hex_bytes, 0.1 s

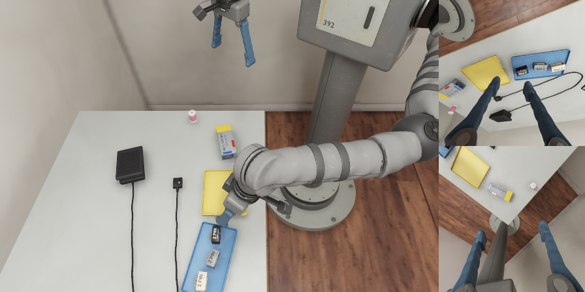R -8 536 739, 0 100 0, -70 0 71, 124. L -36 712 319, -28 95 11, -54 -6 -84, 56. Camera 1646, -7 80 59, 100 9 0

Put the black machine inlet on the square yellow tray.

8008008008008008000007ED8498B27B97E86938D1
